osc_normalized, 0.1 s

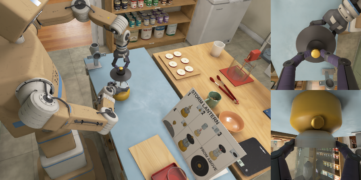R 467 95 90, 62 58 -53, -69 73 0, 93, tips 0 -57 146, 0 53 146. L 472 98 240, 0 0 -100, -100 6 0, 18, tips 0 17 145, 0 -17 145. Base. Camera 100 -731 1059, 34 58 -74, 90 -43 8

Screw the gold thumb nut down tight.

[0.000, 0.000, 0.000, 0.000, 0.000, 0.000, -0.23, 0.000, 0.000, 0.000, 0.000, 0.000, 0.000, 0.000, 0.000, 0.000, -0.001, 0.001, -0.271, 0.95, 0.000, 0.000, 0.000, 0.000, 0.000, 0.000, 0.000, 0.000, 0.000]
